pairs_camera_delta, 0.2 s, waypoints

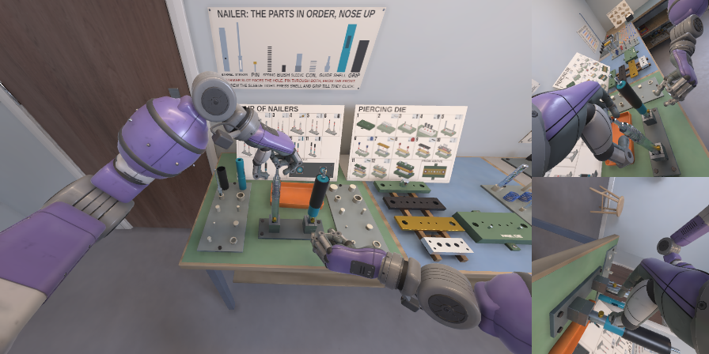R 146 147 451, -21 -36 91, -97 16 -17, 18, tips 15 24 124, 15 70 126, 6 44 74, -10 40 66. L 28 -2 429, 5 73 68, -97 20 -14, 23, tips 16 -17 107, 17 -66 108, 6 -44 74, -10 -40 66. Base. Head 10 42. Camera 1296, 0 -74 -67

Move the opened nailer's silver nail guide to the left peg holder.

R: position x=+0 y=+0 z=+0 grip=-1 thumb thumb_x=+0 thumb_y=+0 thumb_z=+0 index index_x=+0 index_y=+0 index_z=+0 middle middle_x=+0 middle_y=+0 middle_z=+0 ring ring_x=+0 ring_y=+0 ring_z=+0 | L: position x=+0 y=+0 z=+0 grip=-10 thumb thumb_x=+1 thumb_y=-11 thumb_z=-1 index index_x=+0 index_y=+2 index_z=+0 middle middle_x=+0 middle_y=+0 middle_z=+1 ring ring_x=+0 ring_y=+0 ring_z=+0 | base forward=+0 left=+0 turn_left=+0.0
